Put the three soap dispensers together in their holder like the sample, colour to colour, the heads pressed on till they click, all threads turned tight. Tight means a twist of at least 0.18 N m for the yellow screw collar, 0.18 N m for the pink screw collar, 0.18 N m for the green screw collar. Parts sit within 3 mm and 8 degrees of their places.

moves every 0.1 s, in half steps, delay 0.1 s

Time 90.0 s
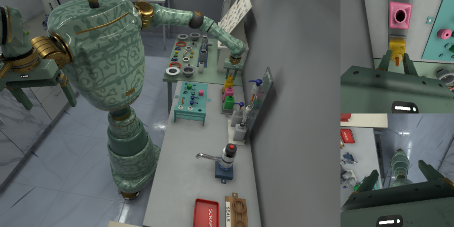C546 R418592348500600500400500492110e352568342 L596691509500600498409501540033e535606534

L499502503501604497500
L499502503499604498500
L501502502500606500500e502500499
L501502502502606499500
L501502502502604499500
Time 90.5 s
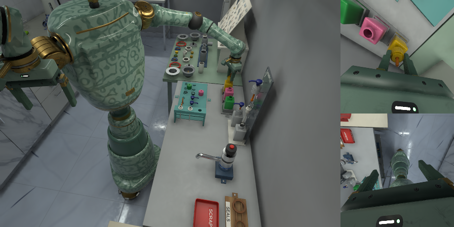C546 R418592348500600500400500492110e352568342 L596691510501600498485502599033e534607535

L501502502500596500500
L501502502500560500500
hold
L501500502502504499500
hold
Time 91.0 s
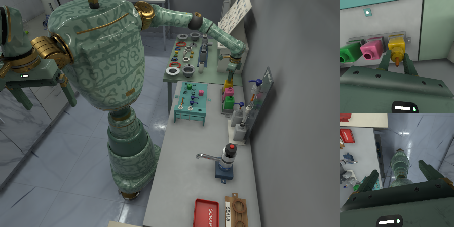C546 R418592348500600500400500492110e352569342 L597692510501600498550501587033e534608535

hold
L499500503500498500510
L499500503500500500508
hold
hold
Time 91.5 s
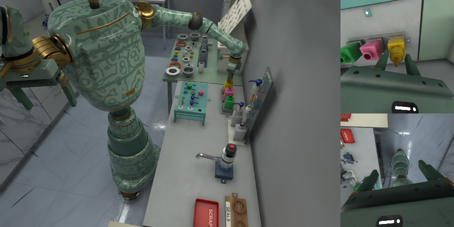C546 R418592348500600500400500492110e352569342 L596692510501600498550501587041e534608535

L500500500500492500500
L500500500500454500500
L500500500500414500500
L500498500500396500500e503490498
L500498500500392500500
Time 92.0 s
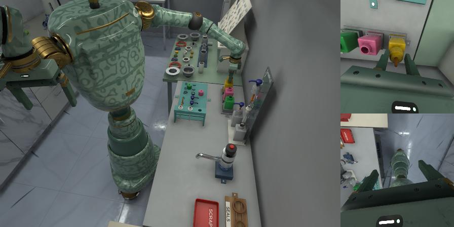C546 R418592348500600500400500492110e352569342 L597692510501600498518502598041e534608535

L499498498500392500500
L498500501500394500500
L500500500500394500500
L500500500500392500500
L500498500500392500500
